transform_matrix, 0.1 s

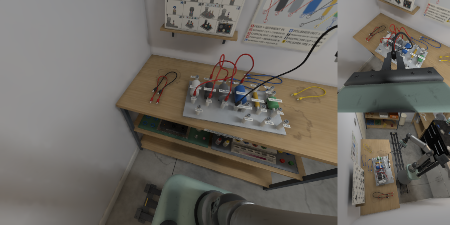R 406 -120 1268, 57 50 -65, 67 -74 1, 13. Base. Camera 2 173 1422, 56 19 -80, 32 -95 0
matrix: 0.479 0.670 0.567 0.406 0.441 -0.743 0.504 -0.120 0.759 0.009 -0.652 1.268; gripper: 0.013
base: 0.000 0.000 0.000

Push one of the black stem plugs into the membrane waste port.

matrix: 0.479 0.670 0.568 0.406 0.441 -0.743 0.504 -0.120 0.759 0.009 -0.651 1.268; gripper: 0.000
